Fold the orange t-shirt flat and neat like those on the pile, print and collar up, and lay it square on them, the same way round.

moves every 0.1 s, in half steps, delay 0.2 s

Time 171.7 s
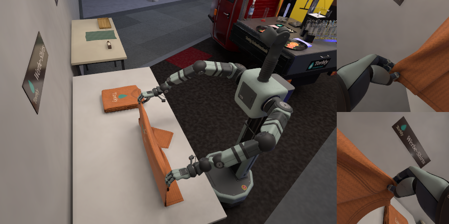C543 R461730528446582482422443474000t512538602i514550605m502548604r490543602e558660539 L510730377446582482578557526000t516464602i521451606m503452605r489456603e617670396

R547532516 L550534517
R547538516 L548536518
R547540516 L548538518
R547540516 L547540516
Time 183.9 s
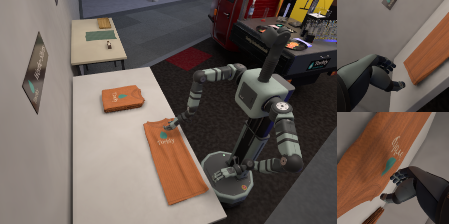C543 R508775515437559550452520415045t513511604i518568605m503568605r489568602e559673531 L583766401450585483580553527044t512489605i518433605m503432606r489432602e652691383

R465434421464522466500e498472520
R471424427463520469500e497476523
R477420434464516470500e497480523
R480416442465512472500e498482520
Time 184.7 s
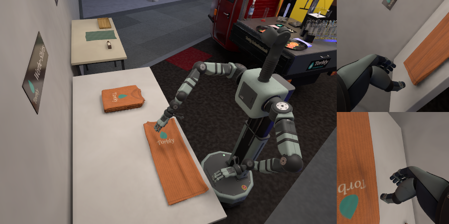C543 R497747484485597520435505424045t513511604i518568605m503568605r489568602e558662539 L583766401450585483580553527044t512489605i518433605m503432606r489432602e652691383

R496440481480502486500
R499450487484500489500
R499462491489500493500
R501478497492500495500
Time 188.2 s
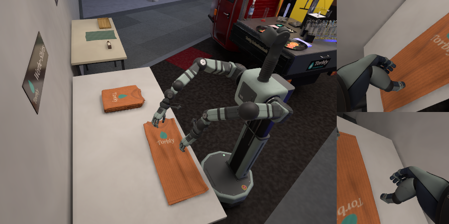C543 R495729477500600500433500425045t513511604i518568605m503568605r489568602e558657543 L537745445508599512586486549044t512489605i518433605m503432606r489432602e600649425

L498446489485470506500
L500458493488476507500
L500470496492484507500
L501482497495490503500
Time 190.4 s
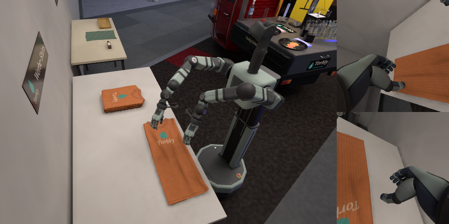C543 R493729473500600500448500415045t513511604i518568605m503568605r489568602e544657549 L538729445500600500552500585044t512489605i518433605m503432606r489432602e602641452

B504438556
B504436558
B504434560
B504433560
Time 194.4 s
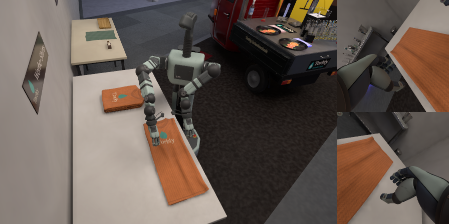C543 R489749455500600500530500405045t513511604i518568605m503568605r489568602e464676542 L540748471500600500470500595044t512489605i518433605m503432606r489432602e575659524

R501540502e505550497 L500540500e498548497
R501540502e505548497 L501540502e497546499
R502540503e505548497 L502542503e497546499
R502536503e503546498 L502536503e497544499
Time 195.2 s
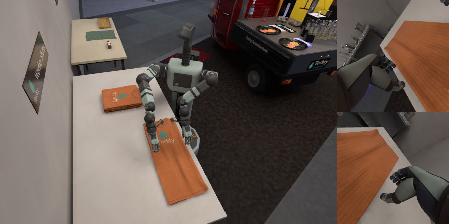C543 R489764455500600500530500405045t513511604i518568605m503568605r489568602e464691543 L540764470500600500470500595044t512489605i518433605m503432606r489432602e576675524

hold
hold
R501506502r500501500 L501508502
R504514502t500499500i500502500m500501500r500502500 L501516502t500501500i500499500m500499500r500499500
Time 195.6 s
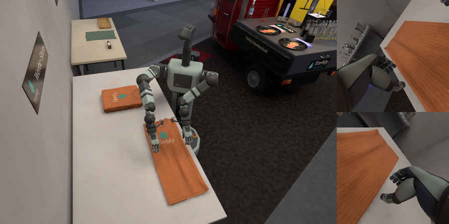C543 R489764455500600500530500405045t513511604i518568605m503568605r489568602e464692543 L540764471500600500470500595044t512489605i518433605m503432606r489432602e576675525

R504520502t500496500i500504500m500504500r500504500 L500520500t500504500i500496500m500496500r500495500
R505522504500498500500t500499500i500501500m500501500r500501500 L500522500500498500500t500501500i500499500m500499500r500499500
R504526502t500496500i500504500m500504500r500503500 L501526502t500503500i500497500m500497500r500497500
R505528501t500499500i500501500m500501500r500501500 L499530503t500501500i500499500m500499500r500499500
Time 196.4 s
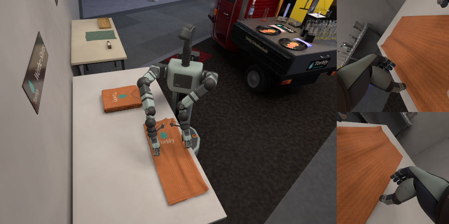C543 R490773454500600500531500405054t513506605i518573605m503573605r489574602e465697541 L540773470500600500469500595054t512494605i518427605m503427606r489427602e573681522

R504526502t500495500i500504500m500504500r500504500 L500526500498498501500t500505500i500495500m500495500r500495500
R504526502t500498500i500501500m500501500r500501500 L501526502t500502500i500498500m500498500r500498500
R504520502t500495500i500504500m500504500r500504500 L501522502t500505500i500496500m500496500r500496500
R504516502t500493500i500507500m500507500r500507500 L501518502t500507500i500493500m500493500r500493500
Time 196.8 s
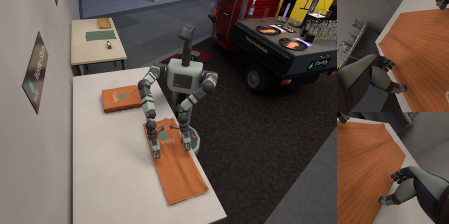C543 R491779454500600500532500405061t513503605i518576605m503576605r489576602e466701540 L539779470500600500467500595062t512498605i518423605m503423606r489423602e572685521

R504508502498498501500t500492500m500509500r500508500 Lt500508500i500492500m500492500r500492500
Ri500506500r500506500
hold
hold
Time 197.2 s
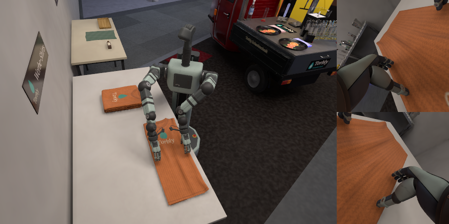C543 R492782454500600500533500406076t512495605i518583605m503584606r489584602e467703540 L539783470500600500467500595078t512506605i518415605m503416606r489415602e571688520

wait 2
R501498502
L503500501
hold
R502498503
L501498502
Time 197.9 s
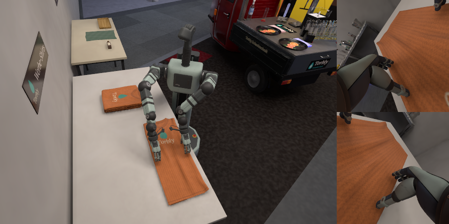C543 R492782454500600500533500406079t513494604i518585605m503585605r489585602e467703540 L539783470500600500467500595079t512507604i518415605m503415606r489414602e571688520

hold
R501504502 L501504502
R501516502 L501518502
R502526503 L501526502
R499526503 L501524502
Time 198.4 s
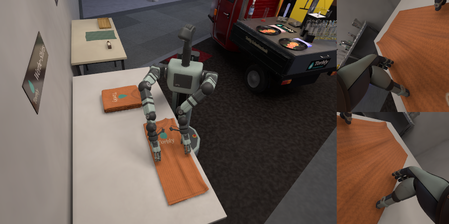C543 R492784454500600500533500406079t513494604i518585605m503585605r489585602e467705539 L539784469500600500467500595079t512507604i518415605m503415606r489414602e570689520

R499518503 L502518503
R500512504 L502512503
R502506503 L501506502
R501506502 L499506503
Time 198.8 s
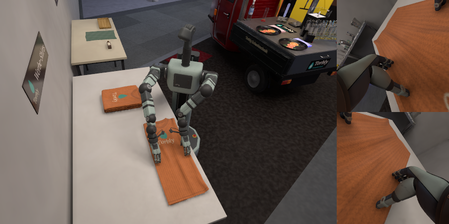C543 R492789454500600500533500406079t513494604i518585605m503586605r489585602e468708539 L540789470500600500467500595080t512507604i518415605m503415606r489414602e570692519

R499506503 L499506503
R500508504 L501506502
Lt501500500m501500500
R501508502502500499500m500499500
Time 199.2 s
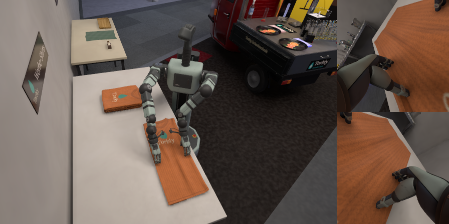C543 R492789454500600499533500406079t512493604i518585605m503586605r489585602e468708539 L539789469500600499467501595080t512507604i518415605m503414605r489414602e569693519

Rt500502500i500497500m500497500r500498500 L501506502t501497500i500503500m501503500r500502500
R500508504t500509502i500496501r500495500 Lt500491502i499504501m500502500r500505500
Rt500519503i499491502m500495501r500495500 L499508503t501483503i499508502m500505501r500506500
R500508504t501524502i499488502m500493501r500496500 Lt501479502i499511502m500506501
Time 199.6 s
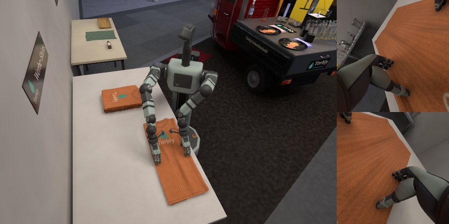C543 R492789454500600499533499406078t512493604i518584605m503585605r489584602e468709539 L540789469500600499467501594078t513506604i518416605m503415605r489415602e569693519

Rt501530499i499484501m500491500 Lt501473499i500515501m500509500
Rt502527498i500486501m500493500 L502508503t502473497i500515501m500508500
Rt502522495i500488499m500494499r500497500 Lt502478496i500513500m500507500r500502500
Rt502522491i500479495m500482498r500494500 L501508502t502479491i500520495m500516498r500505500
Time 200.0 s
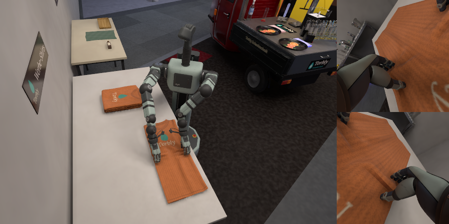C543 R492789454500600500533499406046t512516606i517572607m503576605r489580602e469709539 L539789470500600499467501595049t513485606i517426607m503423605r489420602e569693519

R500510504t501512493i500483495m500485498 Lt501489494i500517496m500513498
R500508507t499493500i500496498m500496500r500498500 Lt499507500i500504498m500504499
Rt498472505i501514501m500511501r500501500 Lt498527505i500487501m500491501r500499500
Rt498469505i501518502m500514502 Lt498531505i500484501m500488502
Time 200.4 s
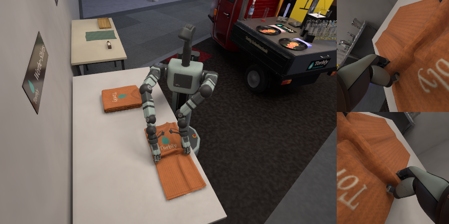C543 R492790454500600499533499406012t514535600i517558604m503561604r489574602e468709539 L540789469500600499467501594015t514466600i517441604m503437604r489426602e569693519

Rt499471502i501518501m500514502 Lt499528501i500484500m500488501
Rt500478499i500513499m500510500 Lt500520499i501488499m500491501
Rt501484498 Lt500514498i501492499
Ri500505499 Li501495500m501495501
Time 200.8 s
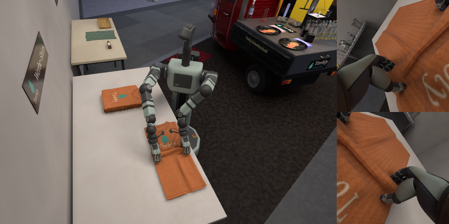C543 R492789454500600499533499406057t512505605i518575606m503575606r489575602e468709539 L539789470500600499467501595058t512496605i517426605m503426605r489424602e569693519

Rt500504500i500497500m500497500r500498500 Lt500495501i500504501m500502501r500503500
Rt500508501i500493501m500495501 Lt500492501i500506500m500504500
R502508503t500508501 L501508502
Rt500504501i500498501m500499501r500498500 Lt500494500i500504500
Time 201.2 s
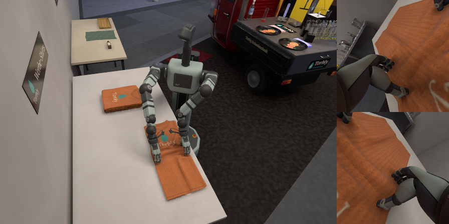C543 R492789454500600499533499406066t512498604i518577605m503577605r489574602e468709539 L539789469500600499467501595064t512501604i518423605m503424605r489426602e569693519

Rt501515501i500492500m500497500r500496500 L500506504t501493500i500504500m500502500r500503500
Rt501526498i500486499m500493499 Lt501484500i499510500m500505500r500506500
Rt502532495i500482498m500491499 Lt501478499i499514500m500508500r500506500
R500510504i500485498m500490499r500496500 L502508503t501485499i500510500r500506500
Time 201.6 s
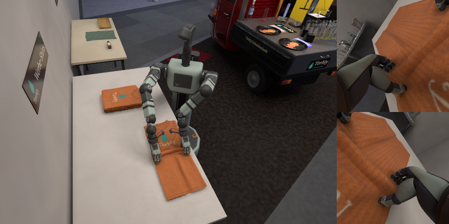C543 R492789454500600499533499406049t512510605i518570605m503572605r489571602e468709539 L539789469500600499467501595053t513493604i518428605m503428605r489429602e569693519

Rt501512497i500492499m500495500r500497500 Lt501492499i500508500m500506500r500507500
Rt500494502i500501501m500501501r500499500 Lm500506500r500509500
Rt499481504i500509501m500506502r500502500 Lt500501501r500508500
Rt499478503i500511501m500507501r500503500 Lt500502501r500506500
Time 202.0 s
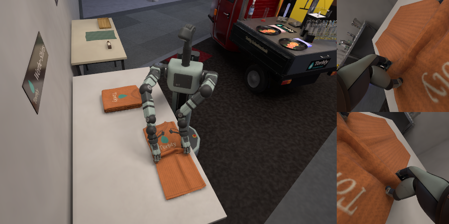C543 R492790454500600499533499406017t514532601i518559604m503563604r489568602e468709539 L540789469500600499467501595030t513479603i518437605m503435604r489436602e569693519

Rt499480501i500512500m500507501 Lm500502501r500504500
Rt499483500i500509500m500506501 Lt499502500i500503500r500504500
Rt499487500i500507500 Lm500501501
Rt500491500 Lm500501500
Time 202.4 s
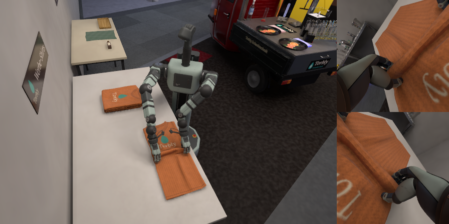C543 R492789454500600499533499406045t513511604i517569605m503570605r489570602e468709539 L540789469500600499467501595027t513479604i517439605m503440605r489443603e569693519

Rt500500501i500500501m500501500r500497500 Lt500502500i500501500m500500501r500501500
Rt501514500i500493500m500497500r500495500 Lt500505500i500497500m500496500r500495500
R500508504t502526497i500486499m500494499 Lt500508500i500493500m500492500r500491500
Rt503536492i500481497m500491498 Lt500508500i500492500m500491500r500491500
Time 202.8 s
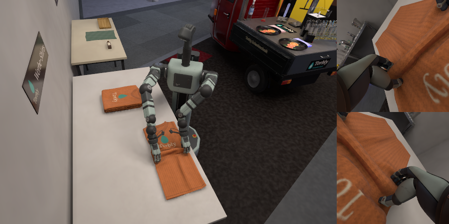C543 R492789454500600499533499406056t512503604i517572606m503571605r489569602e468709539 L540789469500600499467501594027t513480604i517440605m503441605r489445603e569693519

Rt502528493i500483497m500490499r500497500 L499506503t500507501i500492501m500492501r500491499
Rt501511497i500490498m500492500r500494500 Lt500506501m500494501
Rt499498502i500495500m500495501r500491500 Lt500505501i500495500m500495501
R500508504t499494503i500497500r500491500 Lr500499500
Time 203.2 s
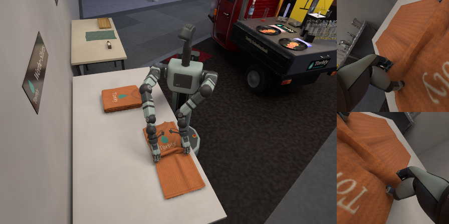C543 R492790454500600499533499406010t515535599i518557604m503560603r489564602e468709539 L539789469500600499467501595042t513488604i517434605m503433605r489434602e569693519

Rt499494503i500499501m500499501r500495500 L502508503t500498500i501500500m500499501r500503500
Rt499490502i500504501m500503501r500502500 Lt500491499i500505500m500502500r500506500
Rt499485502i500509501m500507501r500508500 Lt501481497i500510499m500505499
Rt499485502i500510501m500508501r500509500 Lt502474494i500515498m500507499
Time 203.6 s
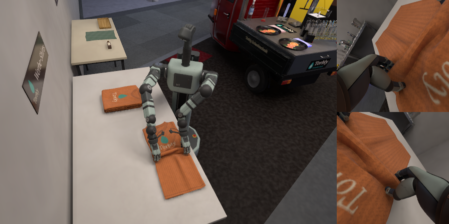C543 R492789454500600499533499406014t514530602i518555604m503557604r489556602e468709539 L539789469500600499467501595046t513490605i518431605m503431605r489433602e569693519

Rt499486502i500510501m500508501r500507500 Lt502480495m500507499r500503500
Rt500488501i500508501m500506501 Lt501493499i500507499r500505500
Rt500490501i500507501m500505501 Lt499502502i500503500m500503501r500506500
Rt500492500i500505500 L500506504t499505502r500506500
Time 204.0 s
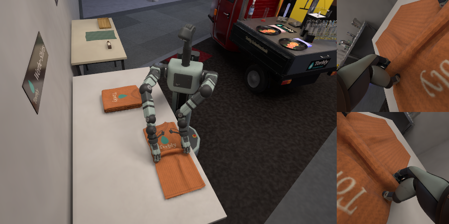C543 R492789454500600499533499406037t512515604i517564605m503565605r489566602e468709539 L540789469500600499467501595013t514467600i518443604m503440603r489440602e569693519

R500508504t500501500i500498500m500497500r500498500 L500508504t499505502i500501501r500503500
Rt500509499i500495499m500498500r500495500 Lt499508502i500498501m500498501r500498500
Rt501519497i500490499m500495499 Lt499512502i500494501m500496501r500494500
Rt502528493i500486497m500494498 Lt500512502i500493501m500495501r500493500
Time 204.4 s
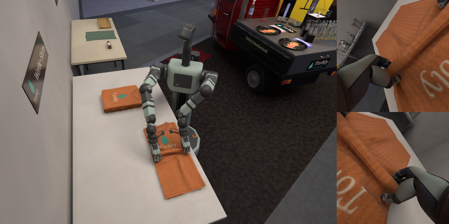C543 R492789454500600499533499406042t512512604i517566605m503566605r489565602e468709539 L540789469500600499467501594016t513471603i518444605m503442604r489444602e569693519

R500508504i500487498m500494499r500497500 L500508504t500512501i500493501m500495501
Rt501509498i500492499m500495500r500495500 Lt500510501i500493501m500495501
R500508504t500498502i500497500r500494500 L502506503t500508500i500494500
Rt500495503i500498500m500499501 Lt500506500i500494500
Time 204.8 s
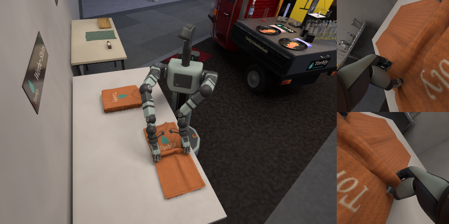C543 R492790454500600499533499406009t514535600i518555604m503559603r489559602e468709539 L539789469500600499467501595032t513483604i518440605m503438605r489437602e569693519

Rt500495502i500499500 Lt500500501i500499500m500499500r500503500
Rt499492502i500502501m500502501r500501500 Lt500491499i500505500m500502500r500506500
Rt499489502i500505501m500503501r500505500 Lt501480496i500511498m500505499
Rt499488502i500506501 L501508502t503471491i500516496m500507498
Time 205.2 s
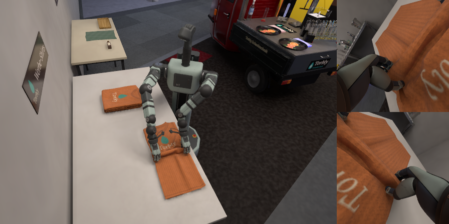C543 R492789454500600499533499406013t513531602i518555604m503557604r489555602e468709539 L539789469500600499467501595037t513486605i518437605m503437605r489438602e569693519

Rt500489502i500506501m500503501 Lt502478493m500506499r500502500
Rt500490502i500506501 Lt501492498i500506499r500504500
Rt500491501m500503501 L500506504t500502501i500503500m500501501
Rt500492501i500505501m500502502 Lt500504502i500502501m500500501r500505500
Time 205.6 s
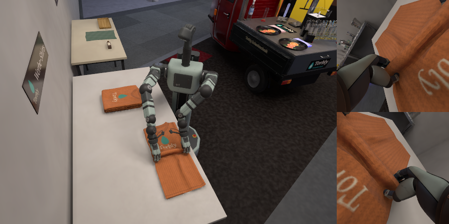C543 R492789454500600499533499406024t513522604i517558605m503559604r489560603e468709539 L540790469500600499467501595007t514465600i518447603m503444603r489442602e569693519

R500510504t500493501 Lt499505502i500501501m500500501
Lt499505502i500500501m500499501
R500510504t500502500i500498500m500498500r500498500 Li500499500m500499501
Rt501510498i500495499m500497499r500495500 Lt500505502i500497501m500498501r500499500
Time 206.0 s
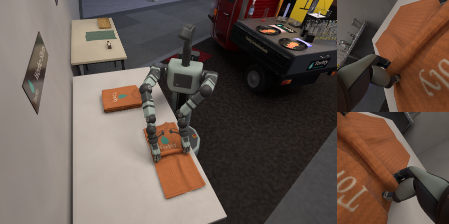C543 R492789454500600499533499406033t512516605i517561606m503560606r489560603e469709539 L540789469500600499467501595012t513471602i518447604m503445604r489447602e569693519

Rt501518496i500491498m500495498r500494500 Lt500507502i500495501r500496500
R500508504t502521494i500489497m500494498 Lt500508502i500495501m500497501r500495500
Rt502524491i500486496m500493498 Lt500503501i500498501m500498501r501500500
Rt502517494m500494499r500497500 Lt500504501m500501501r501500500
R500506504t501510497 Lt500499500m500499501r500504500
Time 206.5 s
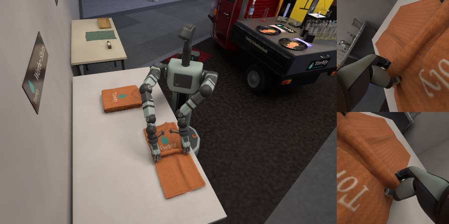C543 R492789454500600500533500406012t513530602i517554604m503556604r489555603e469709539 L539789469500600499467501595017t513474604i518446605m503444604r489444602e569693519

R500508504t501507498i499493499m500497500r500496500 L500508504t500494499i500502500m500501500r500504500
Rt500503499i499495499r500496499 Lr500504500
Rt500500501i500496500m500498501 Lt500497499i500501499
Rr500497499 Lt501494498i500504499m500502500r500502500
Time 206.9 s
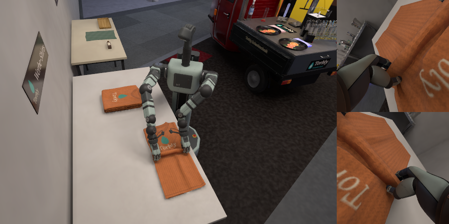C543 R492790454500600499533499406005t513535601i517552604m503552604r489552603e468709539 L539789469500600499467501595015t513472604i518446605m503444604r490447602e569693519

Lt501489497i500506499m500503500r500502500
Rt501509497i500493498m500496499r500497500 L500506504t502482493i499510497m500505499
Rt501512496i499492498 Lt503477489i499514495m500506498r500502500
Rt502519491i499487495m500493498 L500508504t503478489i499514494m500506498r500503500
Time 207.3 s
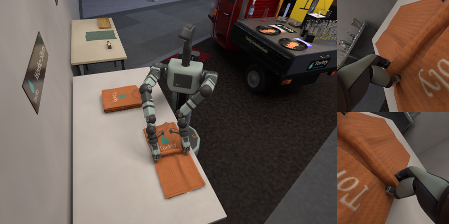C543 R492789454500600499533499406006t513532603i518551604m503551604r489550602e468709539 L539789469500600499467501595009t513468602i518448604m503447604r490448602e569693519

Rt503522489i499485494m501492497r501497500 Li500515494
Rt503523489 Lt504478489m500506498
Ri500484494 Lr500503499
Rt503523488m500492497r500497499 Li499515494r500506498
Lt503477488m501506498
Ri498484493m500491497r500496499
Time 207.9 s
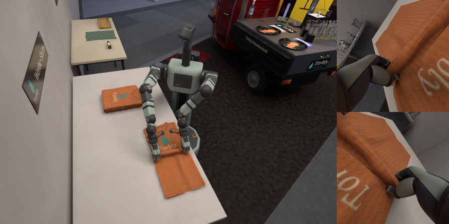C543 R492789454500600499533499406003t514534603i518550605m504550604r490548603e468709539 L540789469500600499467501595004t513465602i518449604m503449604r489450603e569693519

R503508505t502524488 Lr501505498
Ri498483493 Li498516494
hold
Lm500506498
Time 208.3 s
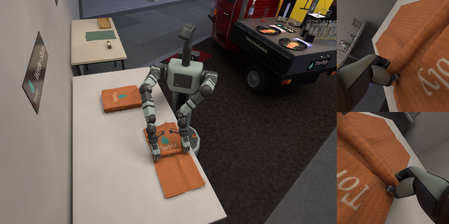C543 R492789454500600499533499406003t514534603i517550605m504549605r489547603e468709539 L540789469500600499467501595003t513465602i518449604m504450604r489451602e569693519

Rt503525487m500491496r500496499
Li501517494
hold
Rr501497499 Lt504476488
Li500517493m500506497
hold
Lm500507497
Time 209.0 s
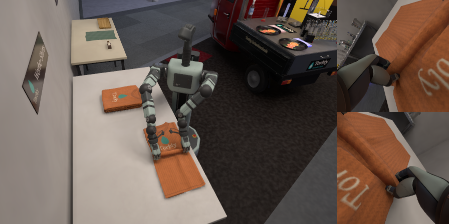C543 R492789454500600499533499406003t513534603i517550605m503549605r489546603e468709539 L539789469500600499467501595003t513466603i517450605m503451604r490452602e569693519

Lt504475487
R499502505 L501502506
R498494508 L502494508504500500500
R497484511i500482492 L503484510i500518493
R498474513501502502500 L500474512
R497466518 L497466518
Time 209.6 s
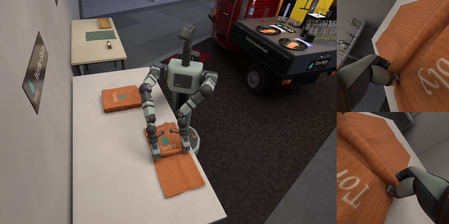C543 R492789455500600500533500406003t513534603i517550605m503548605r489546603e468708539 L540789470500600501467499595003t513465603i517449605m503451604r490452602e569692519

R495464524500500500500i494484493m501491496r500497499 L495464524
R491460528 L493462527
R490458534 L490460534
R486454539i497482492 L488456539501498497500
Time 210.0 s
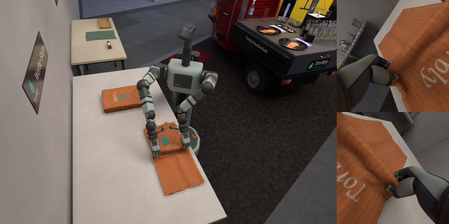C543 R490781459500600500532500405003t514533603i519549605m503548605r489546603e462699542 L538781474500600501468499595003t513466603i516449605m503451604r490453602e570686521

R486452543 L487452545
R485450549t502526486m501491496 L485450549500500500500m501507497
R484450551t501527486i493484493r501497499 L486452550
R484452551 L486454550
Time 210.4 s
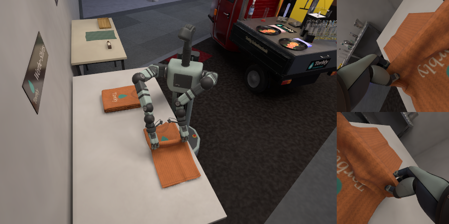C543 R487773466500600500532500405003t516532603i524547605m503548605r489546603e456692546 L536773482501600501467499594003t513466603i516449605m503451604r490453602e569680524

R486454550 L486454550
R485456549r500497499e467472538 L485456549e484460535
R485458546i496483492e469478537 L486460548e482462536
R488464542 L488466542
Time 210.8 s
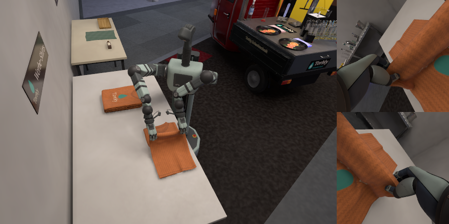C543 R484763477500600500532500405003t515533603i521548605m503548605r489545603e449682554 L532763492500600501467499594003t513466603i516449605m503451604r490453602e569672529

R491470536 L491470536
R495478526 L495478526
R495484519501498502500 L496484521
R498490513
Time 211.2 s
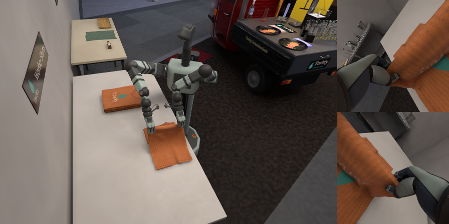C543 R481756485500600500532500405003t514533603i521548605m503548605r489545603e443677562 L529756500500600501467499594003t513466603i516449605m503451604r490453602e566665536

R501496506500500500500 L500496504
R501498502
hold
hold
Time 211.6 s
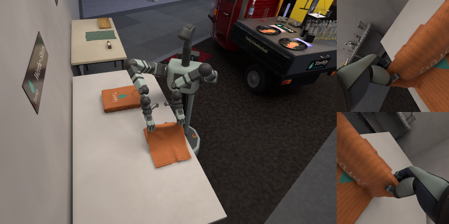C543 R480755487500600501533501405003t514533603i521548605m503548605r489545603e441676565 L528755502500600501467499594003t513466603i516449605m503451604r490453602e566663537

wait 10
B498499500
B490494500
B478487500
B465479500
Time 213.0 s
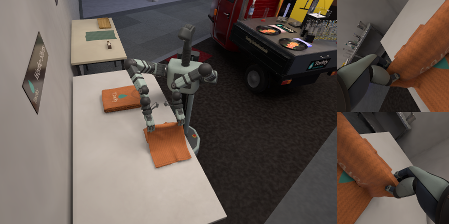C543 R480755487500600501533501405003t514533603i521548605m503548605r489545603e441676565 L528755502500600502467499594003t513466603i516449605m503451604r490453602e566663537

B455474500
B449470500
B448470500
B452471500
